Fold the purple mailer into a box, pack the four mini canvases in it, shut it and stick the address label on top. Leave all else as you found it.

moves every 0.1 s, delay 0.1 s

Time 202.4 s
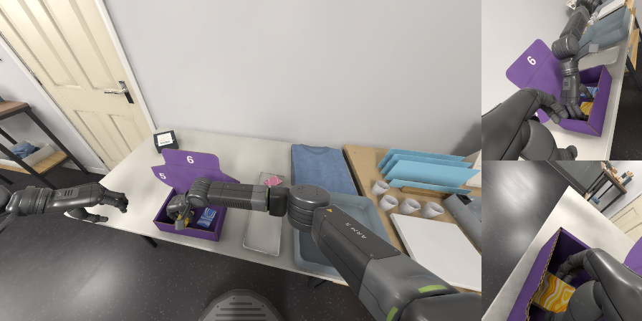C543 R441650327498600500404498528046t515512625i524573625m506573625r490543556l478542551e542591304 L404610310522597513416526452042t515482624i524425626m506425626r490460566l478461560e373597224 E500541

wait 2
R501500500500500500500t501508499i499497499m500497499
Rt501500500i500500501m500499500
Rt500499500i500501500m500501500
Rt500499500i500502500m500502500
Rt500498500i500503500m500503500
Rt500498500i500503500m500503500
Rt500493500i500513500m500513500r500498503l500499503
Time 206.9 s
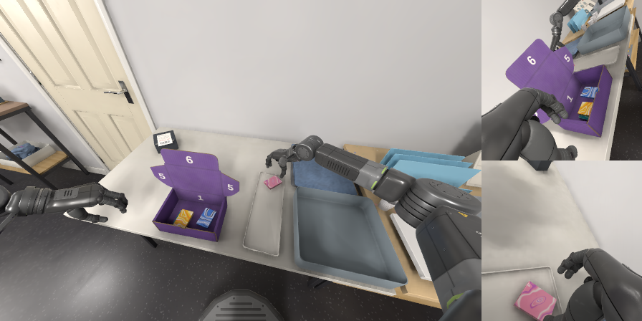C543 R538634377498600502443498582065t515507624i524586625m506587625r490540566l479539560e601577296 L403611310522597513416526452042t515482624i524425626m506425626r490460566l478461560e373597224 E500541

hold
R501518500500501500500
R501536501500502500500
R501539500
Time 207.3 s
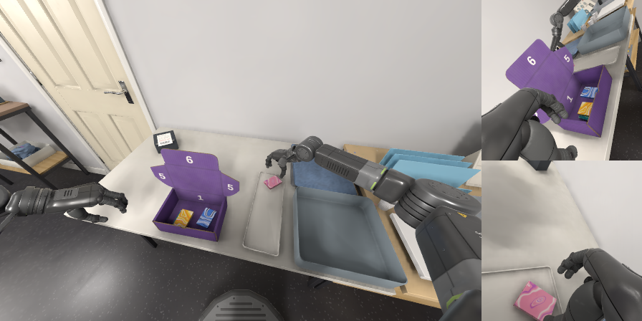C543 R538636377499600502444497583065t515507624i524586625m506587625r490540566l479539560e601578296 L403610310522597513416526452042t515482624i524425626m506425626r490460566l478461560e373597224 E500541

R501528500500501500500e493510501
R501523500
R500520499
R501512499
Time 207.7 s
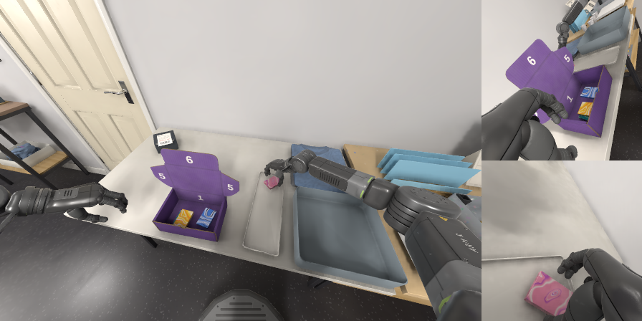C543 R538650377499600502445498584065t515507624i524586625m506587625r490540566l479539560e597584296 L403610310522597513416526452042t515482624i524425626m506425626r490460566l478461560e373597224 E500541

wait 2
Rt500501500
Rt500503500i500497500m500497500
Rt500505500i500495500m500495500
Ri500495500m500495500
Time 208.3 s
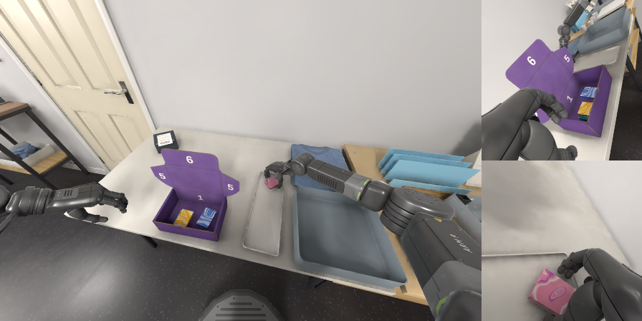C543 R538653378499600501445498584065t515506624i524586625m506586625r490540566l479539560e596585296 L403611310522597513416526452042t515482624i524425626m506425626r490460566l478461560e373597224 E500541

Rt500506500i500495500m500495500
Ri500495500m500495500
Ri500495500m500495500
Rt500506500i500495500m500495500
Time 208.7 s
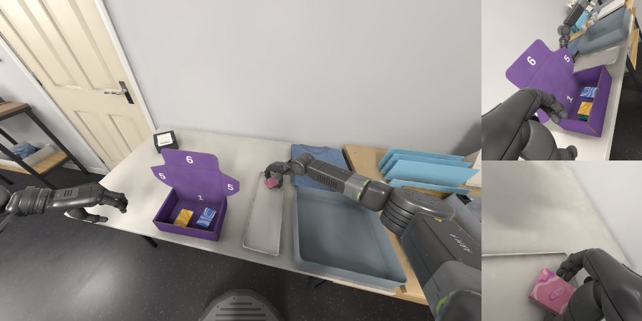C543 R538653378499600501445498584057t515508624i524579625m506580626r490540566l479539560e596585296 L403610311522597513416526452042t515482624i524425626m506425626r490460566l478461560e373597224 E500541

Rt500506500i500495500m500495500
Rt500506500i500495500m500495500
Rt500506500i500495500m500495500
Rt500502500i500499500m500499500
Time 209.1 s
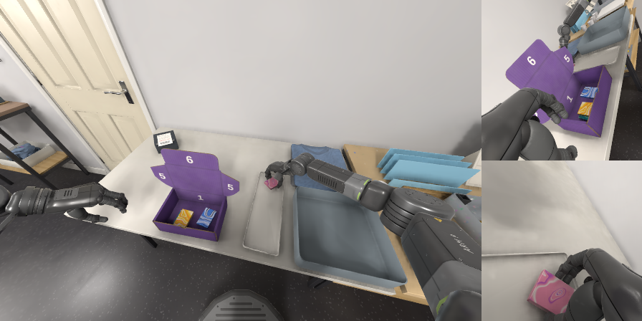C543 R538653378499600501445498584048t515510624i524573626m506573626r490540566l479539560e596585296 L403610311522597513416526452042t515482624i524425626m506425626r490460566l478461560e373597224 E500541

Rt500507500i499498499m500498499
Rt501513499i499496499m500496498r500500497l500500498
Rt501516499i499494499m500494498l501500497
Rr500500497
Rt501516499i500494499r500500497l501501497
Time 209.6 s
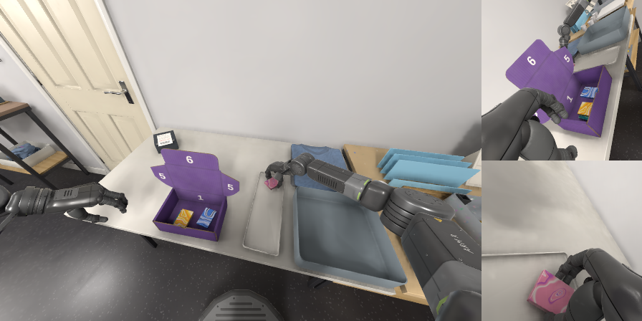C543 R538653377499600501445498584047t515511624i523572625m506573625r490540563l479539557e596585296 L403610311522597513416526452042t515482624i524425626m506425626r490460566l478461560e373597224 E500541

Rm500494499r500500497
Rl500500498
Rr500500497l500500498
R500499500
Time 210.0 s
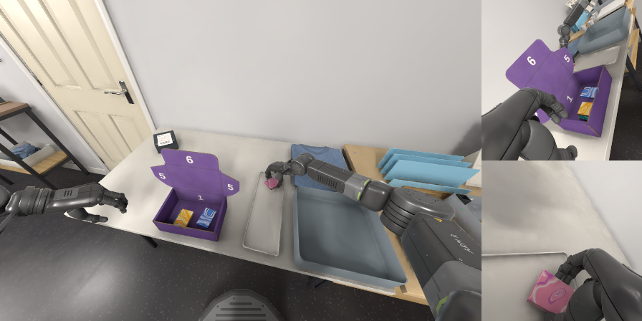C543 R538653377499600501445498584047t515511624i524572625m506572625r490540560l479540555e596585296 L403610311522597513416526452042t515482624i524425626m506425626r490460566l478461560e373597224 E500541

R499482498r500501497l500501498
R497464494501499500500
R489460479501495500500
R479470460500491500500i499493499r499501499l500501499
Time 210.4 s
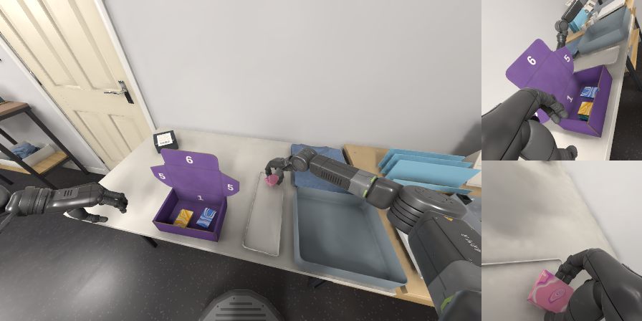C543 R537643375499600502444498583046t515511624i524573625m506573626r490541557l479540552e599582295 L403611310522597513416526452042t515482624i524425626m506425626r490460566l478461560e373597224 E500541

R473479450500490500500e516491491
R471483448500489501500e513493492
R471485447499488501500r500502499l500501499e509496494
R470485446499488500500e505498496
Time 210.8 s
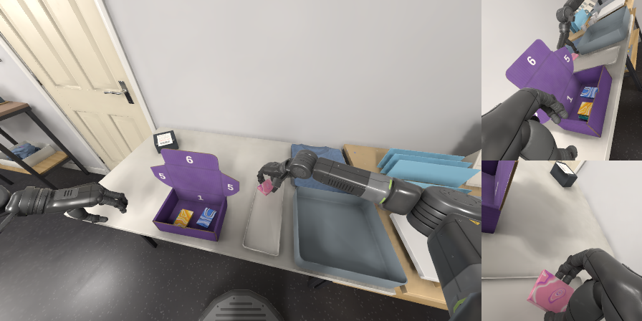C543 R525635355498600503432497573046t515511624i524573625m506573626r490541557l478541552e606578292 L403610310523597513416526452042t515482624i524425626m506425626r490460566l478461560e373597224 E500541

R470485446499489500500e502498499
R469485448499489500500
R464486453499488500500
R457487461500487500500
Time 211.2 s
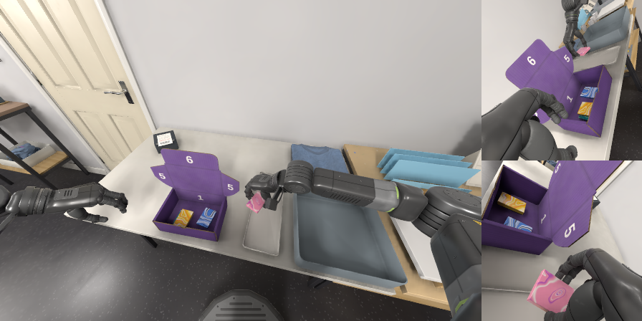C543 R511628332499600502421498561046t515511624i524573625m506573626r490543556l478542551e607578291 L403610311522597513416526452042t515482624i524425626m506425626r490460566l478461560e373597224 E500541

R449492476500486500500
R443496492499486500500
R439499505499487501500e446500529
R441501514500488501500
